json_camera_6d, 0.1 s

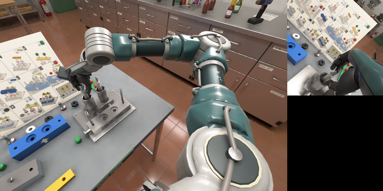R -225 -26 494, -9 66 74, -87 -42 27, 25, tips 15 27 124, 23 67 126, 6 66 125, -10 39 64, -21 39 57. Base. Head -47 49. Camera 1347, 0 -66 -75
{"arm": {"position": [-0.225, -0.026, 0.494], "rotation": [-0.486, 0.621, -0.615, -0.869, -0.416, 0.267], "gripper": 0.025, "thumb": [0.015, 0.027, 0.124], "index": [0.023, 0.067, 0.126], "middle": [0.006, 0.066, 0.125], "ring": [-0.010, 0.039, 0.064], "little": [-0.021, 0.039, 0.057]}, "base": [0.000, 0.000, 0.000], "head": [-0.815, 0.847]}

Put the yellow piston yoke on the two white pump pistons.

{"arm": {"position": [-0.226, -0.032, 0.484], "rotation": [-0.486, 0.621, -0.615, -0.869, -0.417, 0.266], "gripper": 0.024, "thumb": [0.015, 0.026, 0.124], "index": [0.023, 0.067, 0.125], "middle": [0.006, 0.066, 0.125], "ring": [-0.010, 0.039, 0.065], "little": [-0.021, 0.039, 0.058]}, "base": [0.000, 0.000, 0.000], "head": [-0.815, 0.847]}
